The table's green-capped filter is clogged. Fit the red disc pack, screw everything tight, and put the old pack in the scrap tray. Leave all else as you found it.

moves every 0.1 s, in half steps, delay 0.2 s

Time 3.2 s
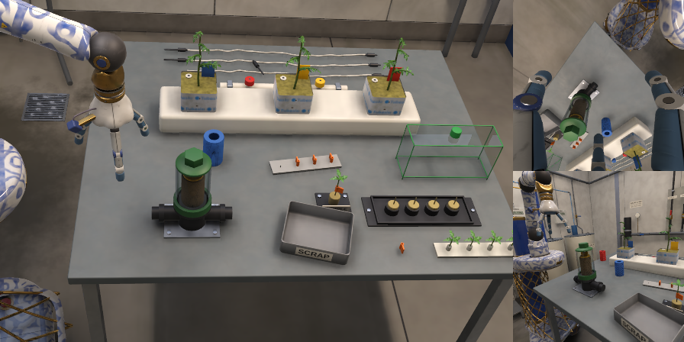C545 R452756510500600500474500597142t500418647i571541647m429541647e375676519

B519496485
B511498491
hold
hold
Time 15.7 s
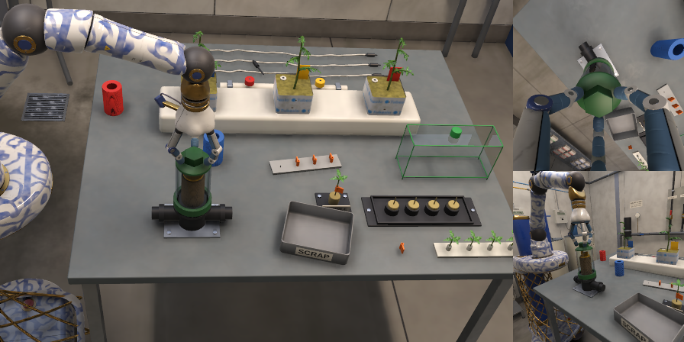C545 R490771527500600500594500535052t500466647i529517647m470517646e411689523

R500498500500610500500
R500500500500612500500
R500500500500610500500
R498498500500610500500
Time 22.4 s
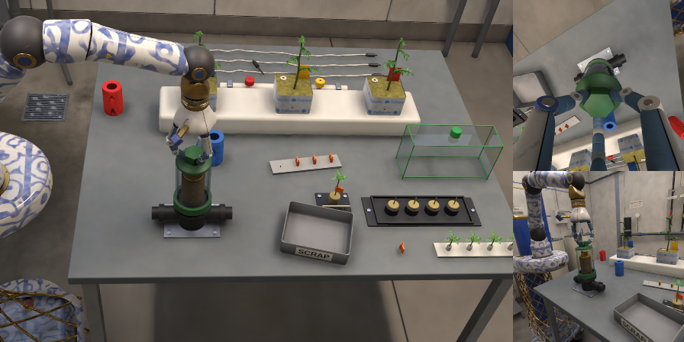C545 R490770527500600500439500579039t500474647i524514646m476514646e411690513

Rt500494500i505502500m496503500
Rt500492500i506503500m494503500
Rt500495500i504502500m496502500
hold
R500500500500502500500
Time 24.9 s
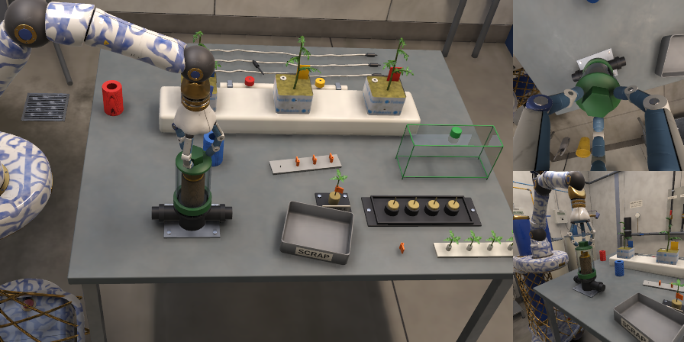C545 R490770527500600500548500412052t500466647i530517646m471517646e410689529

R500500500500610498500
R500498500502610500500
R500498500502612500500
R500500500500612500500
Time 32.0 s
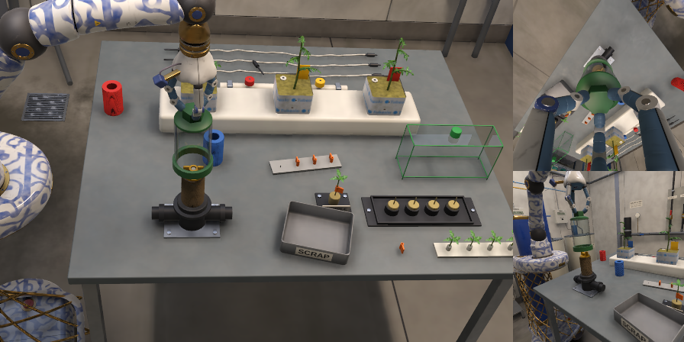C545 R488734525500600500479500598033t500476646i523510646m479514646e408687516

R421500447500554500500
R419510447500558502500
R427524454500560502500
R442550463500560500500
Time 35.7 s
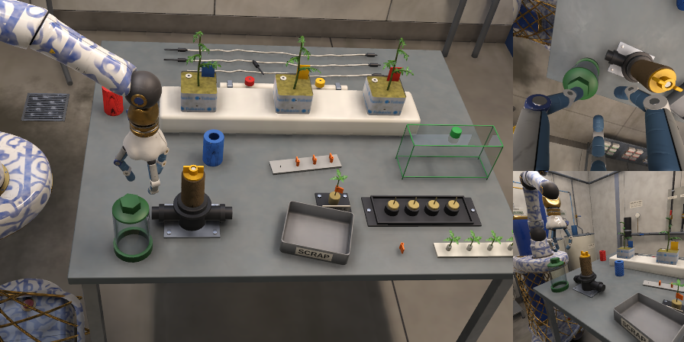C545 R467773512499600500597501477052t500466647i530517647m470517646e393680518

R554488535500590498500
R556494537500590498500
R556498537500588498500
R552502535502584498500
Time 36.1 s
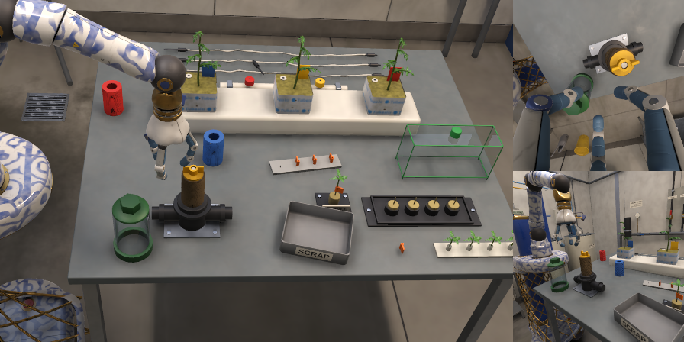C545 R479770519500600500562500422052t500466647i530517647m470517646e402684522

R541504526502566498500
R527504518500544498500
R514502509500522500500
R504500504500508500500
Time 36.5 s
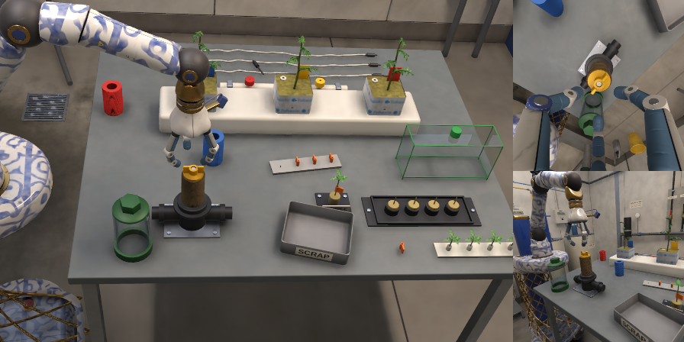C545 R489770526500600500513500401052t500466647i530517647m470517646e410688526

hold
hold
R500518498t500504500i497498500m502499501e502502492
R500536498500498500500t500505500i495497500m504498501
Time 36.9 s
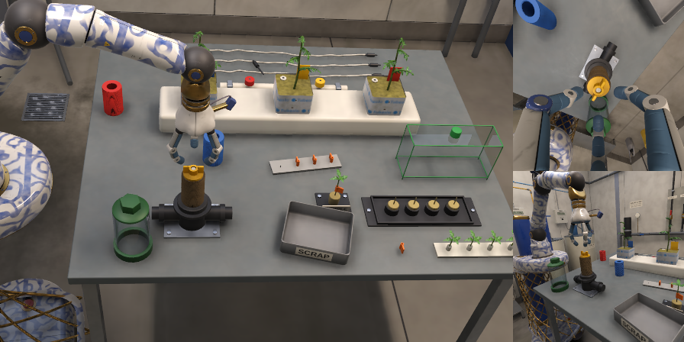C545 R490770527500600500507500400052t500466647i530517647m470517646e410689526

R500540500m504498500
R500534500t500507498i491495497m508496497
R500528500t500501500i499499500m502499500
R500526500t500499500
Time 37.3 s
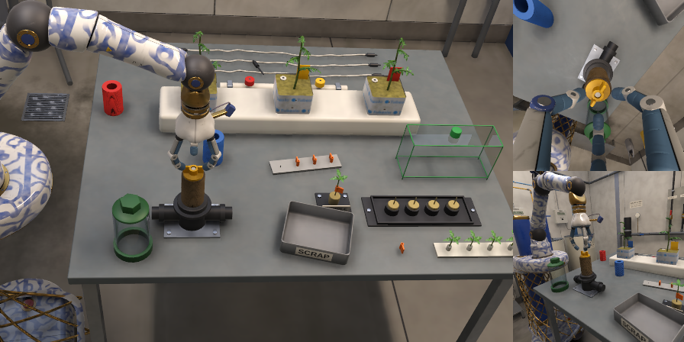C545 R490777527500600500508500400043t500471647i525515647m474515647e412690526

R500516500i503502501m498501501
hold
hold
hold
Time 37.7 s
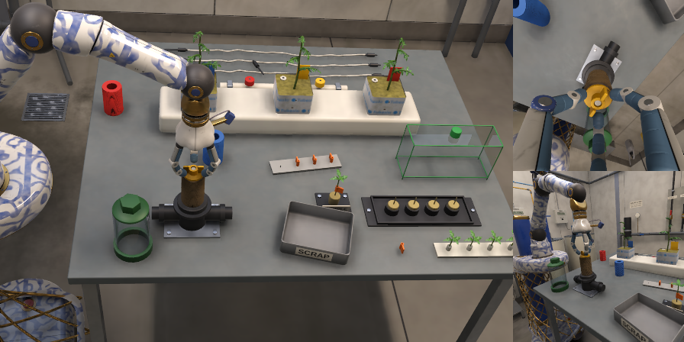C545 R490781527500600500508500400041t500471646i525514647m475514647e413691526

Rt500505500i495497500m504498500
hold
Rt500505500i495497500m504497500
Rt500505500i495497500m504497500
Rt500505500i495497500m504497500
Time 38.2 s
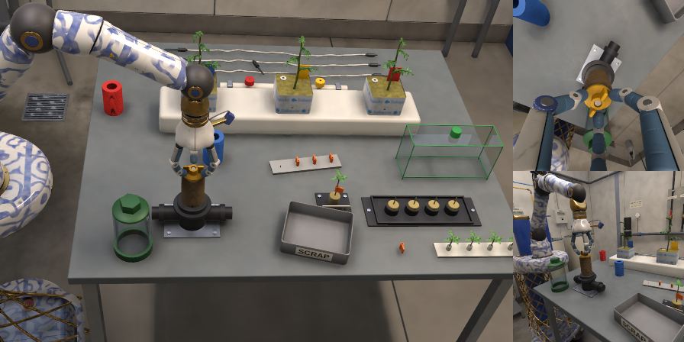C545 R490781527500600500508500400033t500476646i521512647m478513647e413691526

Rt500505500i495497500m505498500
Rt500505500i495497500m505498500
Rt500505500i497498500m505497500
Rt500499500i500500499m505497500
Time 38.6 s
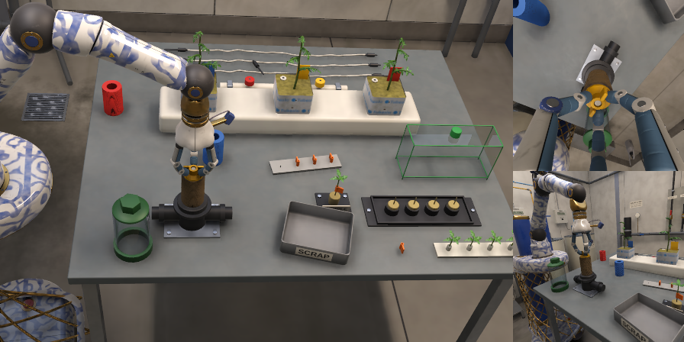C545 R490781527500600500508500400022t500481647i516510647m483510647e413691526

Rt500502499i498498499m502499499
Rt500510496i487492494m511493494
Rt500517492i480488488m518489488
R500500500500492500500t500517492i481488488m519488488
R500500500500476500500m519488488
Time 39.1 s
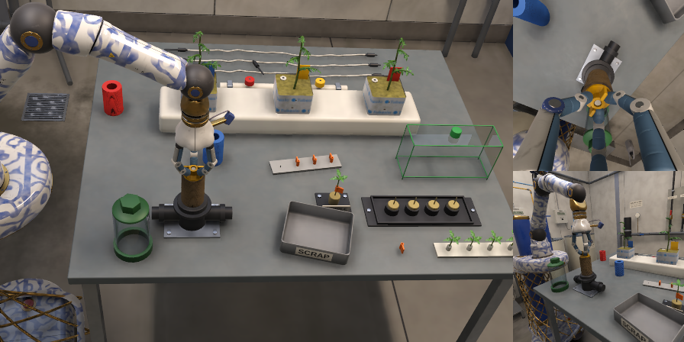C545 R490781527500600500508500400017t500483647i513509647m486509647e413691526

R500500500500460500500t500516492i482488489
R500500500500444500500t500517491i482487488m520488487
R500498500500438500500m520487487
R498498500500440500500i481487488
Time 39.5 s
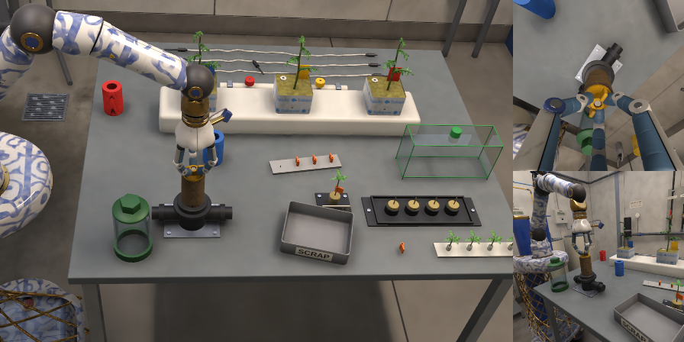C545 R490781527500600500528500404015t500484646i512508646m486509646e413691524

R498500500500442500500m521487486
R500500498500444500500
R500500498500442500500t500520489i479486485m523485484
R500500498500438500500
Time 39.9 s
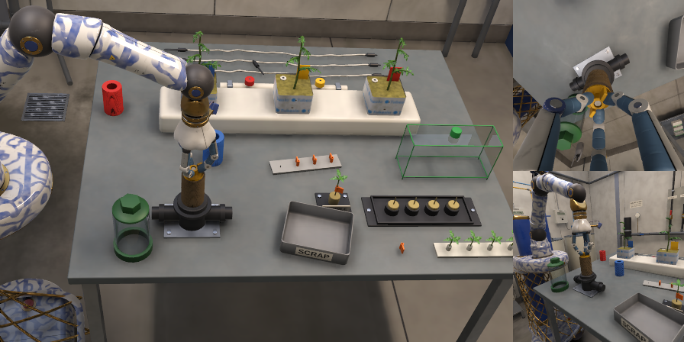C545 R490781527500600500567500426015t500484646i512508646m486509646e413691522

R500498498500448500500t500522488i476485483m525483482
R500498498500474500500
Rm524483482
hold
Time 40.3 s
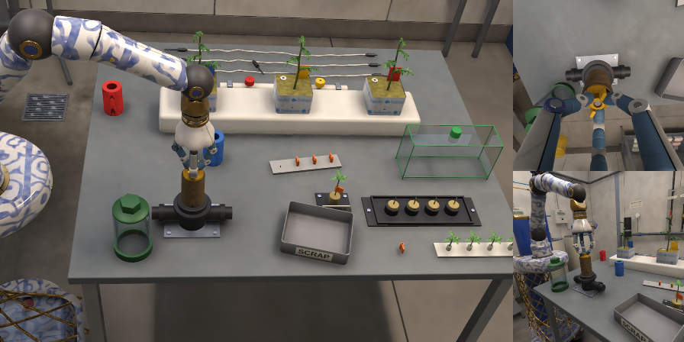C545 R490781527500600501590500456015t500484646i512507646m487509646e413691520

hold
Rt500511495i487492493m513491493
Rt500501500i499500500m501500500
Rt500499500i501500500m499500500
Rt500499499i501501499m499501499
Rt500499499i501501499m498501499
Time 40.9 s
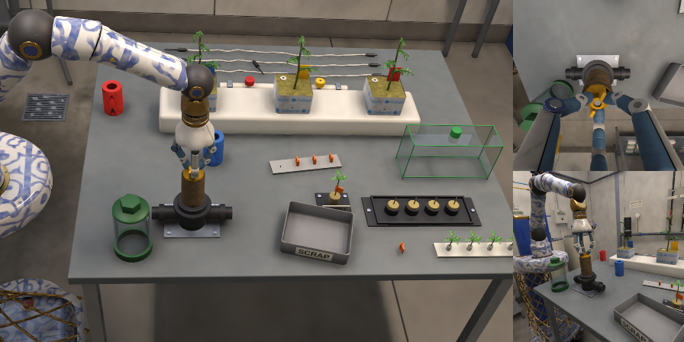C545 R490781527500600501590500457018t500482647i514508647m486510647e413691520

Rt500498500i502501500m497501500
Rt500492500i509505500m492503500
Rt500486499i513508500m488506500
Rt500487499i513508500m488506500
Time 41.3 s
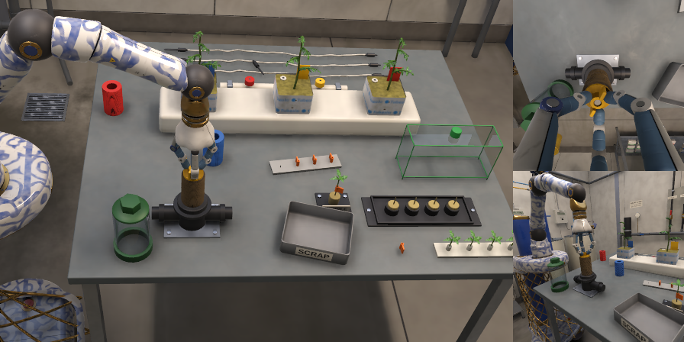C545 R490781527500600500590500457026t500478647i517510646m482511646e413691520

Rt500492500
hold
hold
R500500492500504500500
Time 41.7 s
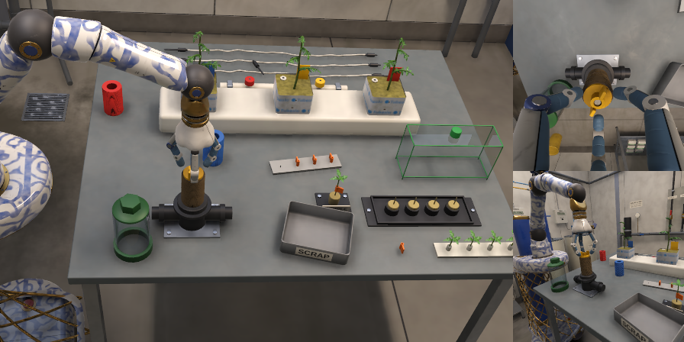C545 R490781527500600500590500457053t500465646i530517646m471517646e413691520

R503500476500512500500
R508498464500518500500
R510498463500520500500
R516498465500522500500
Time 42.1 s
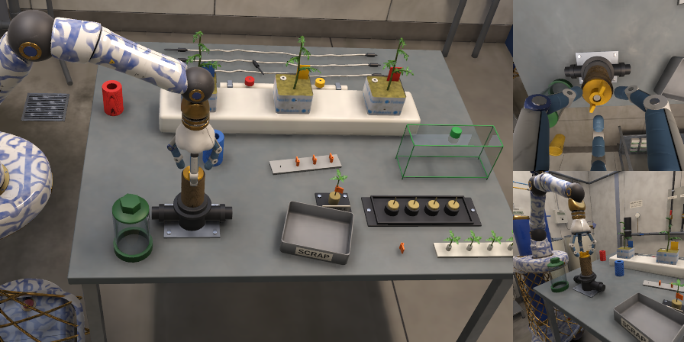C545 R491781523500600500587500450053t500465646i530518646m470517646e414691519

R524500467500522500500
R533500478500520500500
R539500490498520500500t500502500
R538500508498522498500t500504499
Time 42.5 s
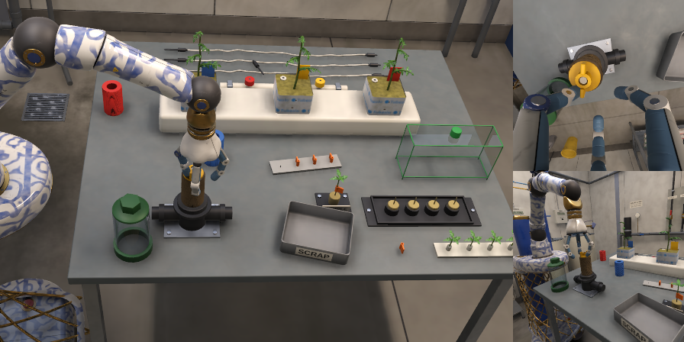C545 R495781516499600501578501437055t500462647i530518646m470517646e418695517

R528500528500520498500
R512498537500520498500
R492498540500522500500
R474498535500522500500t500499501
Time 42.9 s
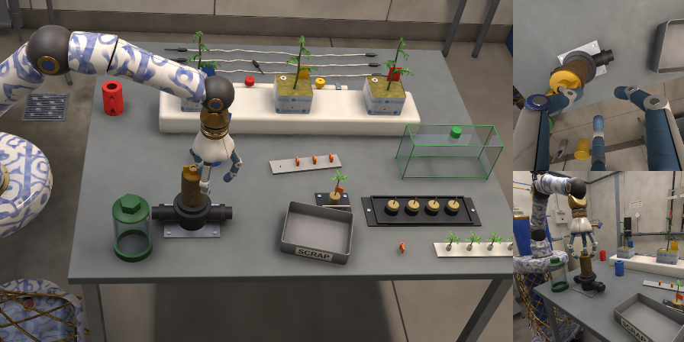C545 R501781520500600500568500426052t500467646i530518646m470517646e422698520

R461500524500520500500t500497501
R454500505500520500500
R453500487500520500500t500495501
R462498470500520500500t500496501
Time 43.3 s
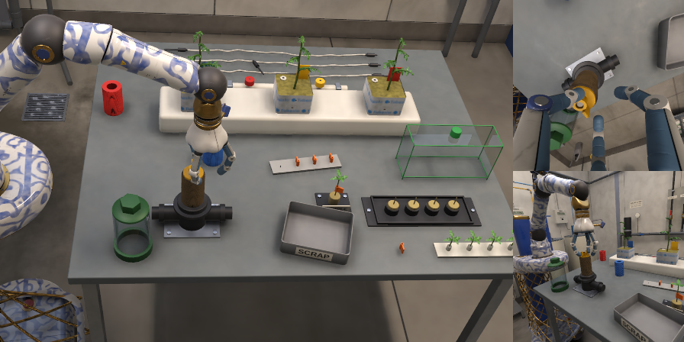C545 R494781525500600500556500417052t500468646i530518646m470517646e416693523

R474498458500520500500t500497501
R491498453500522500500
R511498457500522500500
R526500467500520500500
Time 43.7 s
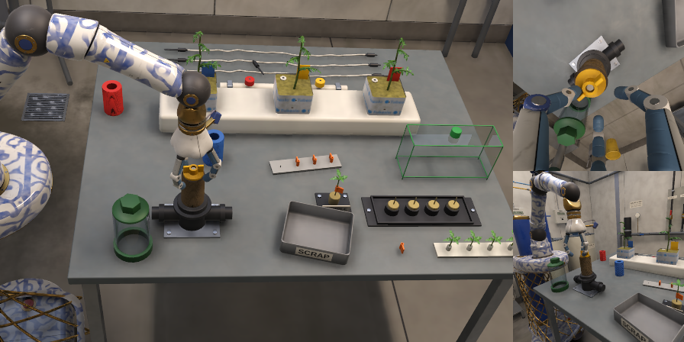C545 R488781518500600500542500409056t500461648i530518646m470517646e412690521

R535500482500520500500t500504499
R538498504500520500500t500505499
R533500524500520500500
R518500537500522500500
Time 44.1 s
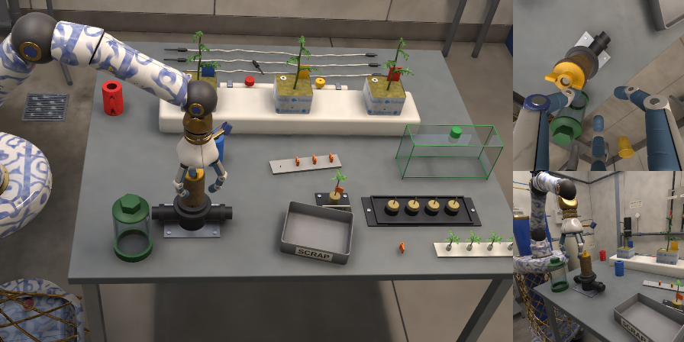C545 R494781513500600500528500404054t500464647i530518646m470517646e417694520

R500500542500522500500e499500514
R482500541500520498500
R466498530500520498500
R455498517500522500500t500497500
